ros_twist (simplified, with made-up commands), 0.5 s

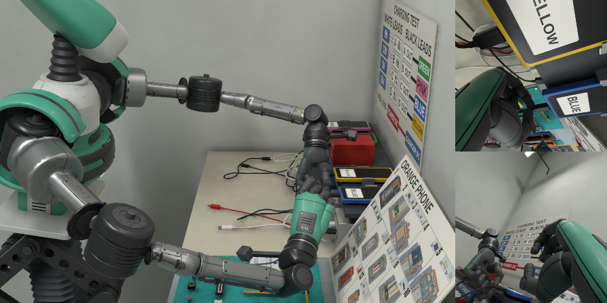R 588 -96 182, 23 95 -18, 14 16 98, 7, tips 17 31 106, 18 63 107, 6 43 74, -10 40 66, -21 39 60. L 635 39 119, 18 -96 -22, 29 -16 94, 0, tips 12 -40 107, 19 -52 109, 7 -45 63, -10 -43 56, -22 -42 51. Base. Camera 503 -1185 714, -8 93 -36, 100 8 -2

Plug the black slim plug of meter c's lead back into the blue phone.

right_twist: {linear: {x: 0.000, y: 0.000, z: 0.000}, angular: {x: 0.00, y: 0.00, z: 0.00}}
right_gripper: {position: 0.007}
right_thumb: {thumb_x: 0.000, thumb_y: 0.000, thumb_z: 0.000}
right_index: {index_x: 0.000, index_y: 0.000, index_z: 0.000}
right_middle: {middle_x: 0.000, middle_y: 0.000, middle_z: 0.000}
right_ring: {ring_x: 0.000, ring_y: 0.000, ring_z: 0.000}
right_little: {little_x: 0.000, little_y: 0.000, little_z: 0.000}
left_twist: {linear: {x: -0.017, y: 0.000, z: 0.002}, angular: {x: 0.00, y: 0.00, z: 0.00}}
left_gripper: {position: 0.000}
left_thumb: {thumb_x: 0.000, thumb_y: 0.000, thumb_z: 0.000}
left_index: {index_x: 0.000, index_y: 0.000, index_z: 0.000}
left_middle: {middle_x: 0.000, middle_y: 0.000, middle_z: 0.000}
left_ring: {ring_x: 0.000, ring_y: 0.000, ring_z: 0.000}
left_little: {little_x: 0.000, little_y: 0.000, little_z: 0.000}
cmd_vel: {linear: {x: 0.001, y: 0.000}, angular: {z: 0.000}}
